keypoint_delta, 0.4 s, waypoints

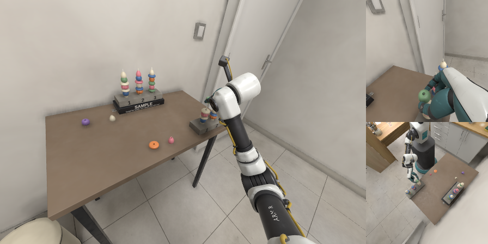R 158 261 534, -49 73 47, 69 0 72, 14, tips 15 27 124, 15 68 125, 6 45 63, -10 42 56, -22 42 51. Base. Head -32 24. Camera 431, 9 60 80, 99 -14 0

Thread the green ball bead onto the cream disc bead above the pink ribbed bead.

R501536499509500511489500491t500512497i502489498m500499501r500500500l500500500 B500500500 E500500
